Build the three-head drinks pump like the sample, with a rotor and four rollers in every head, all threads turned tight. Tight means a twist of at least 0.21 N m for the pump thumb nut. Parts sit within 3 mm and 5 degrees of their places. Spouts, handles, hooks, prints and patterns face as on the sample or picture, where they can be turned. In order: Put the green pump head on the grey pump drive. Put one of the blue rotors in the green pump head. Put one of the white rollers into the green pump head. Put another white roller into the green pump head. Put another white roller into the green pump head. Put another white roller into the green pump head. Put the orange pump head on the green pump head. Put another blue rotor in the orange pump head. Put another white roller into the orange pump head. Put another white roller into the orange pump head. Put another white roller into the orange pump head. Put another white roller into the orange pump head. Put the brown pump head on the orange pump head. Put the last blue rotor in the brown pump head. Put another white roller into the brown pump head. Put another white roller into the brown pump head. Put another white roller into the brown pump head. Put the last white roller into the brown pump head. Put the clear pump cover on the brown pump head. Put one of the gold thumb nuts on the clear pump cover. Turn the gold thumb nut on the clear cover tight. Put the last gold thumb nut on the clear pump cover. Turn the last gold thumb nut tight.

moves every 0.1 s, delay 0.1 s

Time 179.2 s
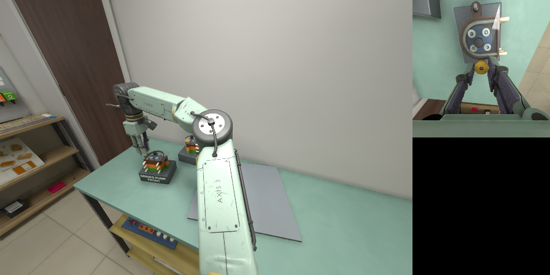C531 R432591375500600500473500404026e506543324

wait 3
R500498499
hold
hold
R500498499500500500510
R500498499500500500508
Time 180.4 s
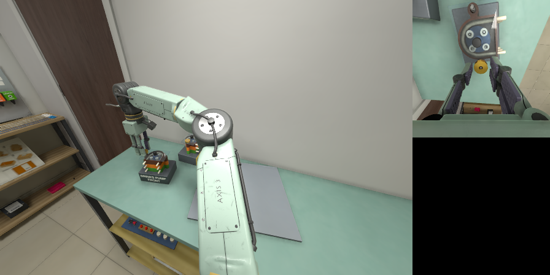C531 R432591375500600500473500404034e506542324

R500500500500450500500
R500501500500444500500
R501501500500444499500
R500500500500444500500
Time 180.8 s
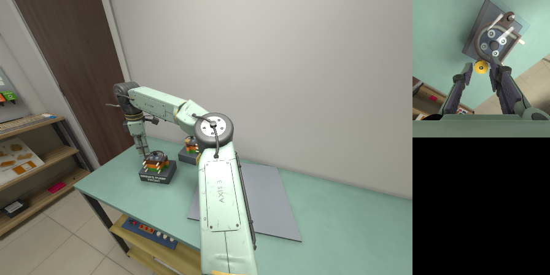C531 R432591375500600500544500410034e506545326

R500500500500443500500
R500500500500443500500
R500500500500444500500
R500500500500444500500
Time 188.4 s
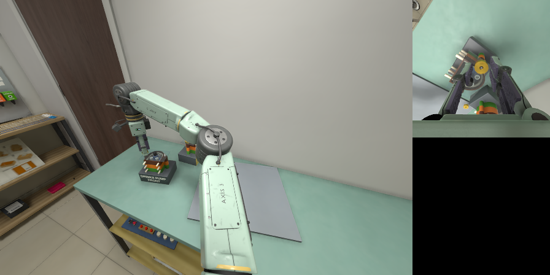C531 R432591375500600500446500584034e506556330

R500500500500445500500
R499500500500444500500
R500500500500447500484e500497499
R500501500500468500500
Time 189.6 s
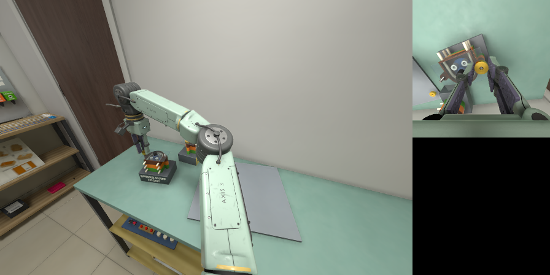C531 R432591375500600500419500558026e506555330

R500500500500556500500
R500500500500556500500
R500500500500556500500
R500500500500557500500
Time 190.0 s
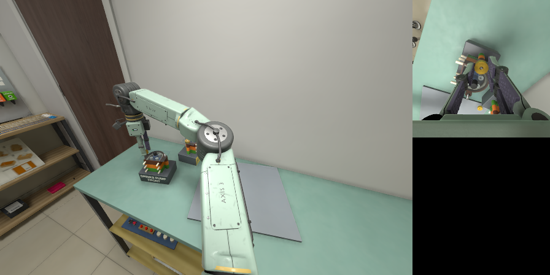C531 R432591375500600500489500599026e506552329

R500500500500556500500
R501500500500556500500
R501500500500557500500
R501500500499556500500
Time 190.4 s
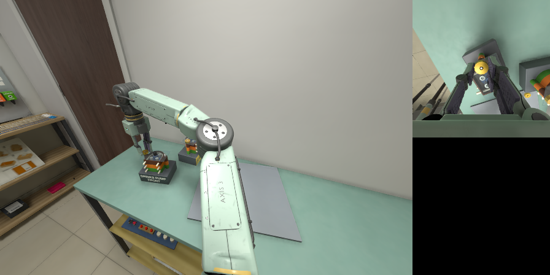C531 R432591375500600500567500575026e506550328

R500500500499557500500
R500500499500557500500
R500500499500556500500
R500500499500557500500e500496498
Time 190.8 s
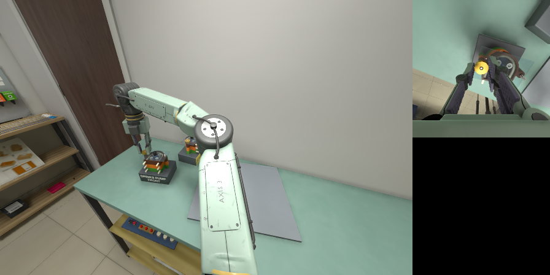C531 R431591375500600500600500500026e506547326

R500500499500556500500e500500500
R500500499500556500500
R500500499499556500500e500500500
R500500499499556500500e500503501
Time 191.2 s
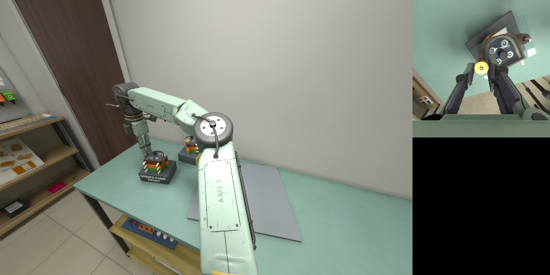C531 R432591375500600500568500426026e506545326

R500500499500557500500
R500500499500556500500
R500500499500552500500
R500500499500533500500
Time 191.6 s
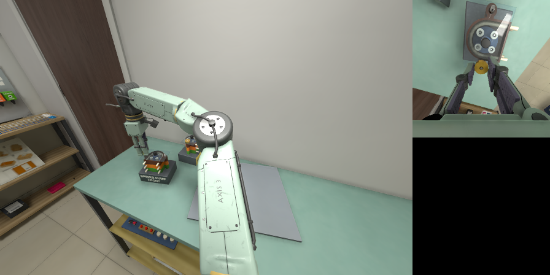C531 R432591375500600500490500400026e506544325

R500500499500512500500
hold
hold
R500500499500499500510
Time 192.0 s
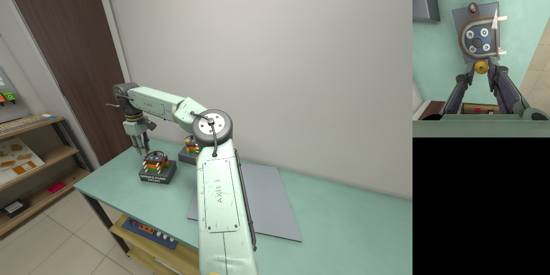C531 R432591375500600500471500404026e506543324

R500500499500499500508
hold
hold
R500500501500496500500
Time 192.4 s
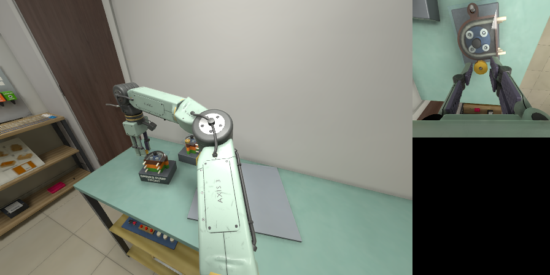C531 R432591375500600500471500404034e506543324

R500500501500477500500
R499500500500456500500
R500500500500447500500
R500500500500444500500
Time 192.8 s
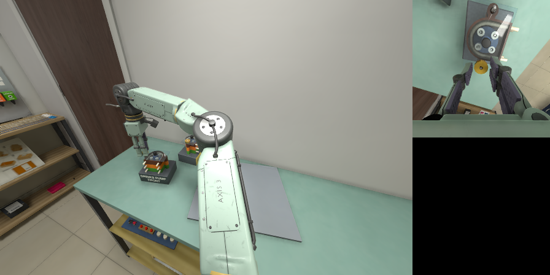C531 R432591375500600500514500401034e506544325

R500500500500444500500
R500500500500443500500
R500500500500443500500
R500500500500443500500
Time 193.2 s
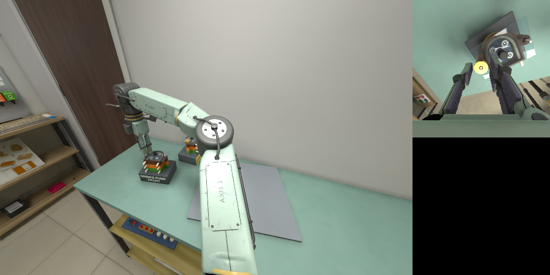C531 R432591375500600500583500445034e506548327

R500500500500445500500
R500500500500444500500
R500500500500444500500
R500501500500445500500
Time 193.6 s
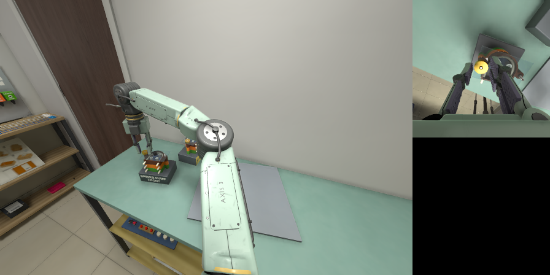C531 R432591375500600500597500524034e506551328

R500500500500444500500
R500500500501444500500
R499500500500444500500
R500500500500443500500
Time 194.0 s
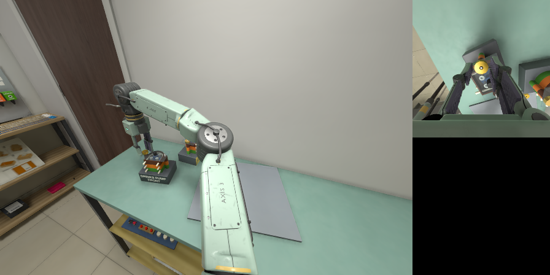C531 R432591375500600500547500588034e506553329

R500500500500444500500
R500500500500444500500
R500500500500445500500
R500500500500444500500
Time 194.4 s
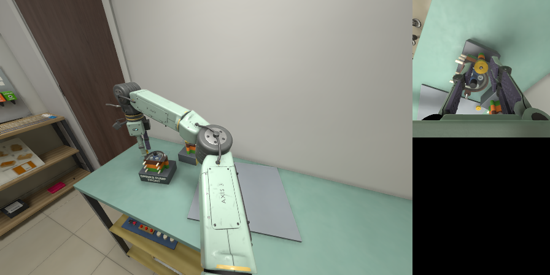C531 R432591375500600500467500594034e506555330

R500500500500443500500
R500500500500444500500
R500500499500444500500e501498499
R500500499501444500500
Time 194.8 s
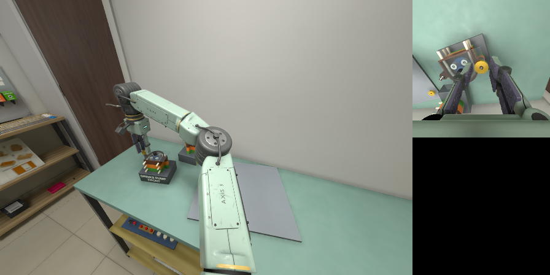C531 R432591375500600500408500538034e505557330

R500500500501444500500
R500501501500444500500
R500500500500443500500
R500500500500447500484
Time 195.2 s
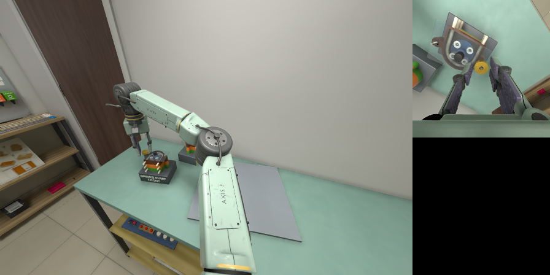C531 R432591375500600500410500457034e506557330

R500501500500467500500
R500501500500488500500
R500500500
R500499500500504500500
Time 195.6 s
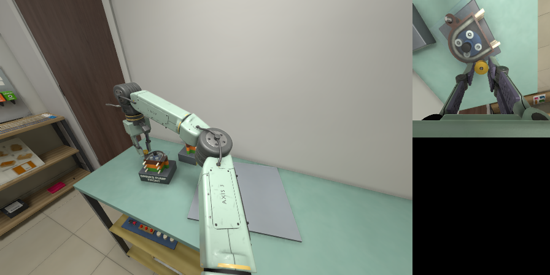C531 R432591375500600500434500425026e506558331

R500499500500523500500
R500499500500544500500
R500499500500555500500
R500499500500556500500
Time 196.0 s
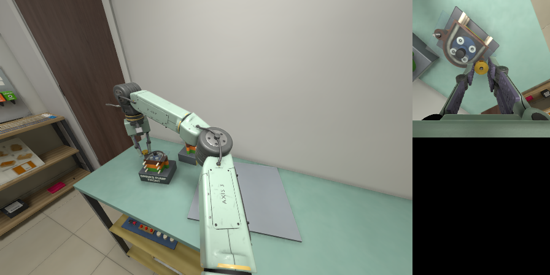C531 R432591375500600500408500460026e506558330

R500499500500557500500
R500499500500557500500
R500499500500557500500
R500499500500556500500
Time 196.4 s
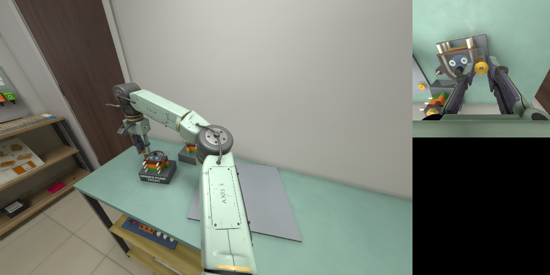C531 R432591375500600500409500542026e506556330

R500499500500556500500
R500499500500555500500
R500499500500556500500
R500499500500557500500
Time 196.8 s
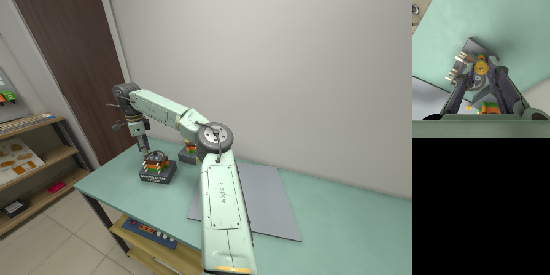C531 R432591375500600500470500595026e506553329

R500499500500556500500
R500499500500557500500
R501499500500556500500
R501499500500557501500
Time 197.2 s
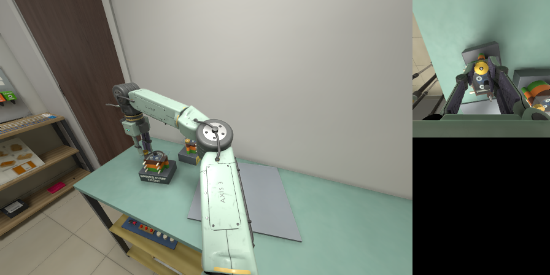C531 R432592375500600500551500586026e506551328

R500499500500556500500
R500499500500557500500
R500499499500556500500
R500499499500556500500
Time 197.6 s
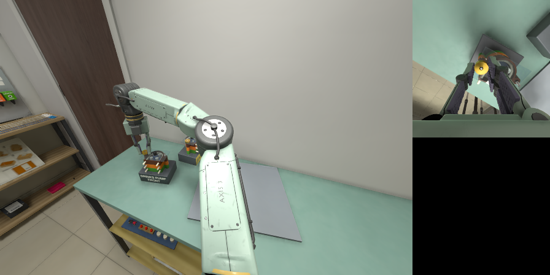C531 R432592375500600500598500519026e506548327

R500499499500556500500e500495498
R500499499500556500490e500500500
R500499499500557500500
R500499499499554501500e500498499
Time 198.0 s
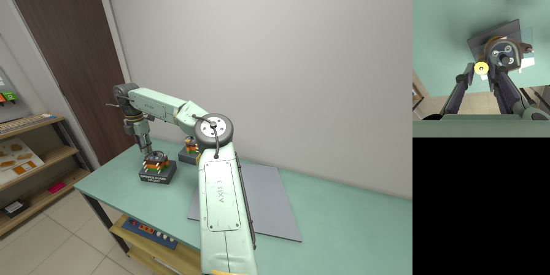C531 R432592375500600501581500441026e506546326

R500499499500534500500
R500499499500513500500
hold
hold
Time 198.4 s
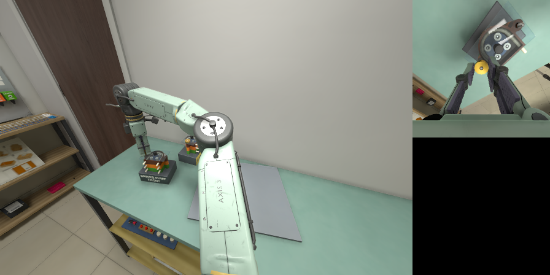C531 R432592375500600500551500414026e506545325

hold
hold
R500499499500523500500
R500499499499547500500
R500499499499556500500
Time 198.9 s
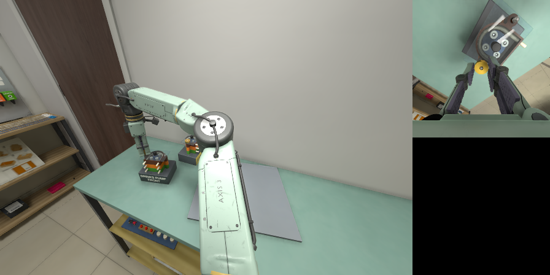C531 R432591375500600500530500405027e506544325

R500499499500553500500
R500499499500535500500
hold
hold
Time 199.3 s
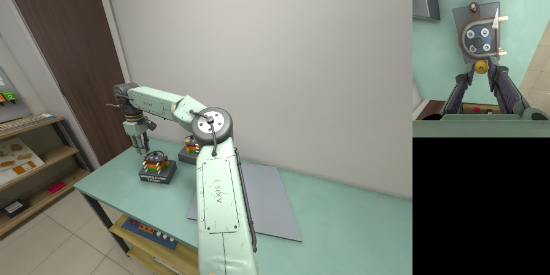C531 R432591375500600500471500404026e506541323

hold
hold
R500500500500500500510
R500500500500500500508
hold
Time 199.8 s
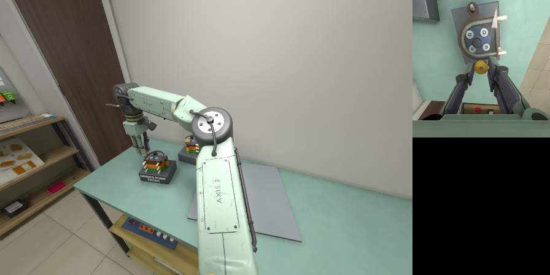C531 R432591375500600500470500405028e505541323

R500500500
R501493500500498500500
R501480499500495500500
R506476498500486500500
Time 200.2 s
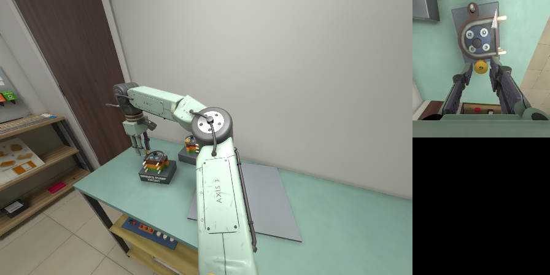C531 R432590375500600500471500404034e505541323

R514482497500475500500e511499500
R523491497500468499500e522509505
R527496497500463499500e528511505
R529499496500461500500
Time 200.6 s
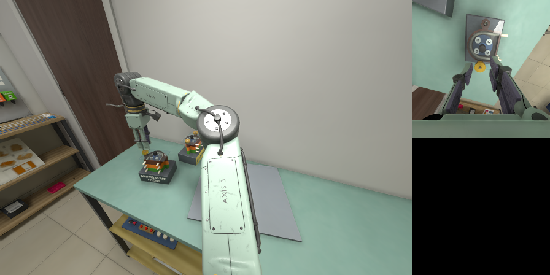C531 R437582374500600500503500400034e510540323

R529500496500461500500
R528502497499461500500
R529503497499460499500
R529504497500461499500
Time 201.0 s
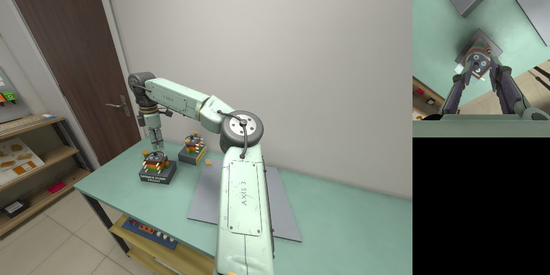C531 R450583372500600500558500418034e523544323

R529505497500461500500
R528506498500461500500
R527506499500461500500
R527507499499461499500e522509495
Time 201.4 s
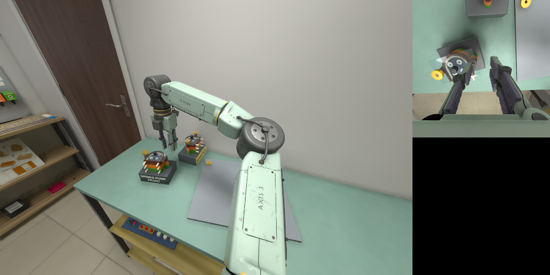C531 R462585371500600501593501464034e535547322

R528508500499460499500e522509494
R528509500500460500500
R527509501500461500500
R528510502500460499500
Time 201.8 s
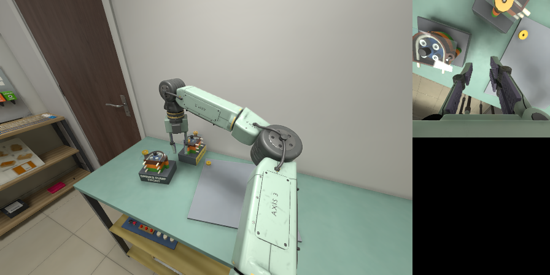C531 R474588371500600500598500522034e545552320

R526510502500461500500e519510493
R526512503500461500500e519506491
R526513504500460499500e517500489
R525514506500460499500e515502491
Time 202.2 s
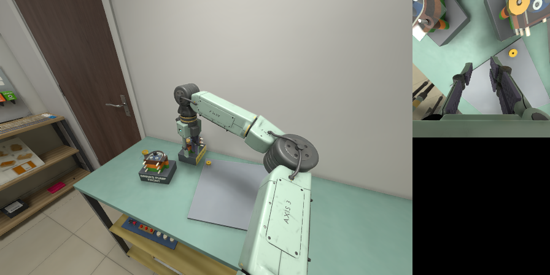C531 R486592372500600500569500572034e553556317

R524514507500460500500e514509494
R522516509500461500500e511504494
R521517510500460500500e509504495
R519517512500461500500
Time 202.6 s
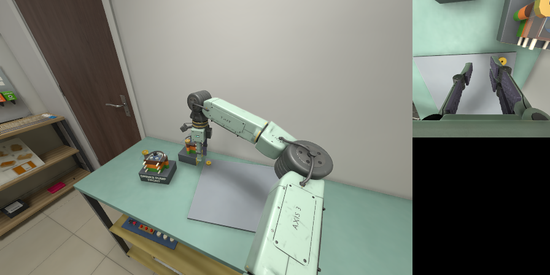C531 R496599375500600500517500599034e559558314

R517519514500460500500
R513520516500461500500
R508520518500461499500
R505521519501460499500
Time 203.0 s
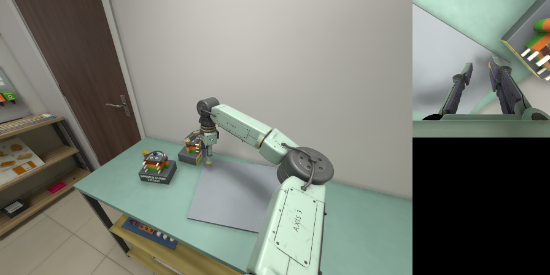C531 R503607381499600500460500592034e561564314

R501520520501461500500
R500515516500470500500
R500507507500486500500
R499501501501496500500
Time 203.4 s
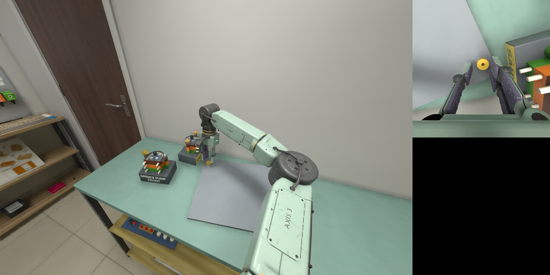C531 R504615389500600499419500559034e558570318

R500499500
hold
R500503500
R499508500
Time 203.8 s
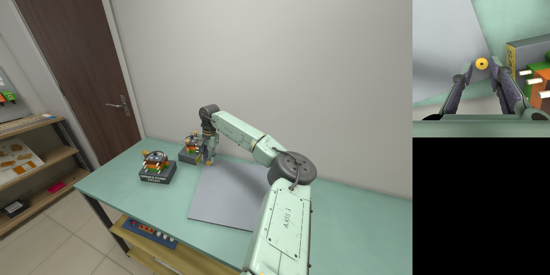C531 R504615389500600500417500556034e558570318

R499512500
R500512500
R500509500500501500484
R500505500
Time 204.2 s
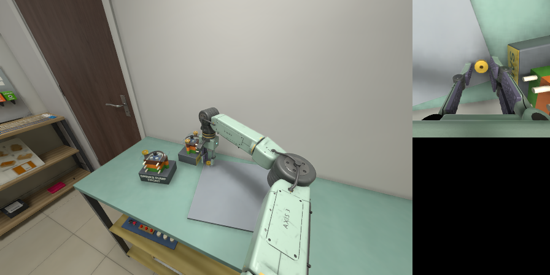C531 R504620389500600500417500556034e558572318

hold
hold
hold
hold
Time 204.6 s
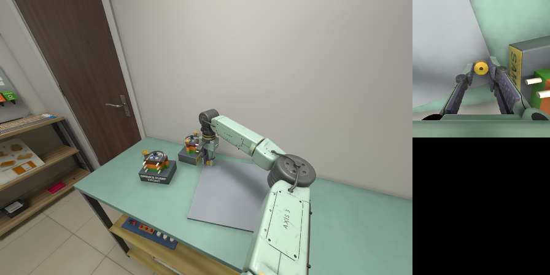C531 R504621389500600500417500556026e558572318

hold
hold
R500482500500495500500
R499463500500490500490
R496450499500485500500e490470500
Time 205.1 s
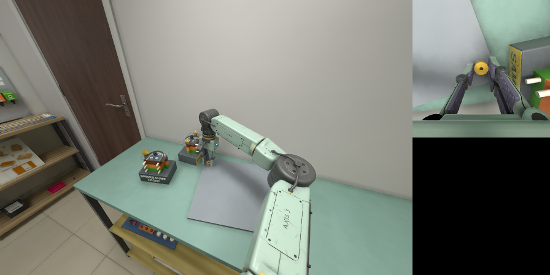C531 R504618389500600500416500554026e558571318

R493449497500481500500e488465499
R490448496500479500500e485468500
R485447495500478500500
R481450493500479499500
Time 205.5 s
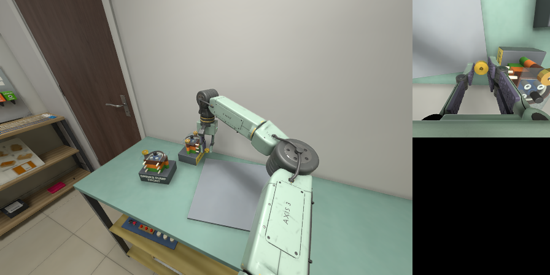C531 R501596388499600500405499530026e553558318

R477453492500479499500
R473456490500478500500
R468459488500478500500
R463465486500479500500
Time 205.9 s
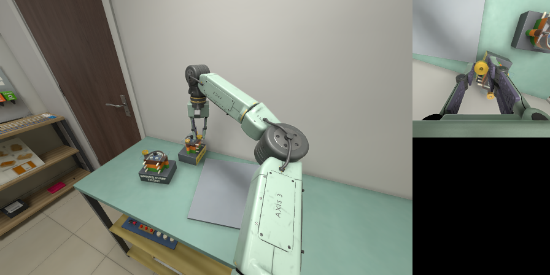C531 R492575385500600500400500498026e544548319

R459470485500479500500
R456480484500479500500
R453491483500479500500
R456509483500479500500
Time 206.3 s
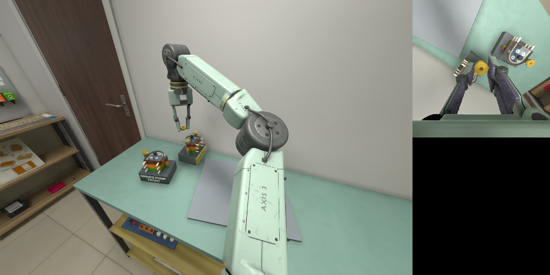C531 R474562378500600500406500466026e531542321

R460525485500479500500
R470539489499479500500
R481546494499480501500
R491543497500484501500
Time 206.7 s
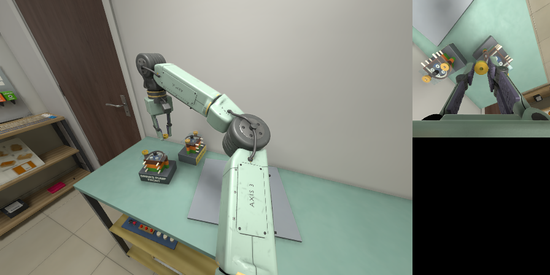C531 R457572372501600500421501439026e525547325

R497534499500489501500
R499518499500495500500
hold
R501500500500500500500
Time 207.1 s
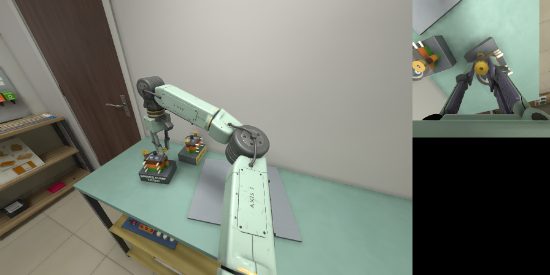C531 R455586371500600500433500426026e528555327

hold
hold
R500502501500498500500
R500505501500496500500
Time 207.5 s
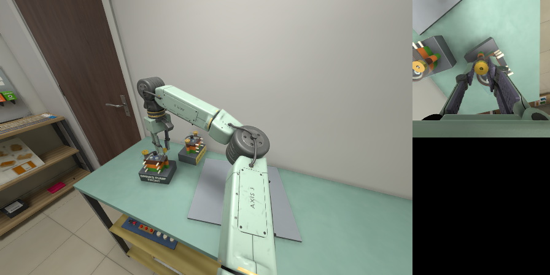C531 R455586371500600500433500426026e528555327

R501507500
R501506500
hold
hold
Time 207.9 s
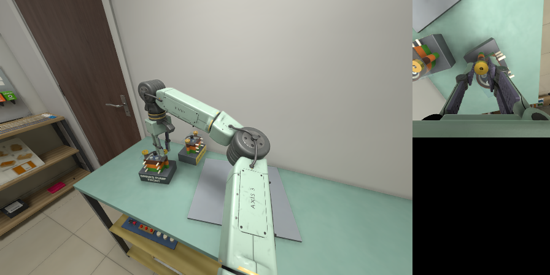C531 R455589371500600500436500423026e529556327

R500501500
hold
R500501500
R500501500
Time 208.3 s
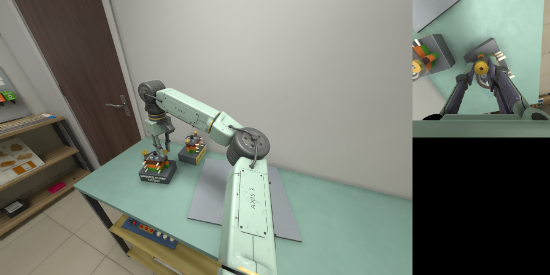C531 R455589371500600500436500423026e529556327

R500501500
hold
hold
R500502500
R499505500
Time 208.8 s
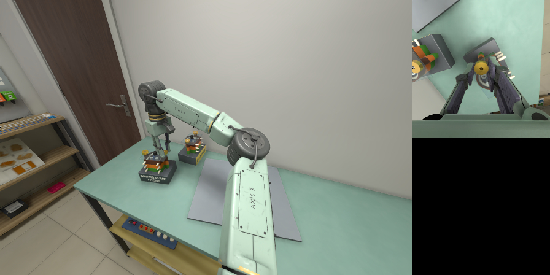C531 R455589371500600500436500423026e529557327

R499505500
R500504500500504500500
R500502500500523500500
R500502500500544500500
